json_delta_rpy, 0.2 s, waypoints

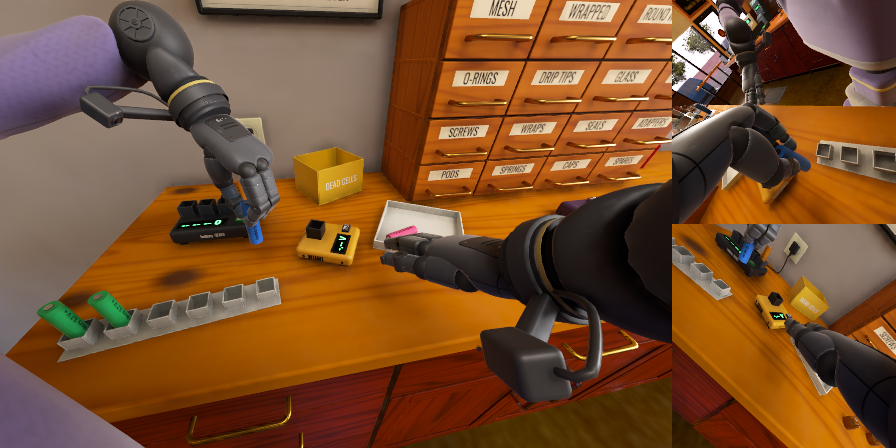R 404 37 66, 3 3 -100, 66 75 5, 26, tips 52 88 64, 26 130 85, 7 130 85. L 370 279 125, 1 0 -100, -10 99 0, 8, tips 18 -25 105, 26 -49 107, 7 -49 107. Camera 218 48 286, 69 43 -58, 53 -85 0

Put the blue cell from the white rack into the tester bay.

{"right": {"position": {"x": -0.2, "y": -0.2, "z": 0.1}, "rotation": {"roll": 0.1, "pitch": 0.0, "yaw": 0.0}, "grip": 0.31, "thumb": {"thumb_x": -0.5, "thumb_y": 0.5, "thumb_z": 0.0}, "index": {"index_x": 0.0, "index_y": 0.2, "index_z": -0.2}, "middle": {"middle_x": 0.0, "middle_y": 0.2, "middle_z": -0.2}}, "left": {"position": {"x": 40.1, "y": -10.1, "z": 4.5}, "rotation": {"roll": 0.2, "pitch": -0.4, "yaw": 9.0}, "grip": 0.00, "thumb": {"thumb_x": -0.8, "thumb_y": -16.9, "thumb_z": -5.8}, "index": {"index_x": 0.0, "index_y": 12.4, "index_z": -6.0}, "middle": {"middle_x": 0.0, "middle_y": 6.8, "middle_z": -3.0}}}
